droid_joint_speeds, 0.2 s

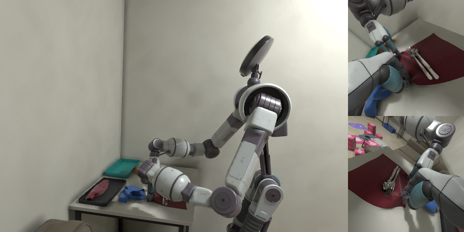R joints 38 21 -37 90 66 -82 -61, 592 -14 47, -1 1 -100, -11 99 1, 0, tips 22 53 151, 29 70 153, 6 69 153. L joints 28 29 -27 95 66 -76 -58, 578 130 20, 1 -3 -100, -15 99 -3, 0, tips 20 -52 151, 30 -70 154, 6 -66 152. Torso joints 554. Base. Camera 266 1400 704, 16 -98 -14, -98 -17 6

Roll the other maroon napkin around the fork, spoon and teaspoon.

[-0.01, 0.03, 0.01, 0.07, 0.01, -0.03, 0.04, 1.00, 0.000, 0.000, 0.000, 0.000, 0.000, 0.000, 0.000, 0.000, 0.000, 0.00, 0.03, 0.01, 0.07, 0.01, -0.04, 0.05, 1.00, 0.000, 0.000, 0.000, 0.000, 0.000, 0.000, 0.000, 0.000, 0.000, 0.000, 0.000, 0.000, 0.00]
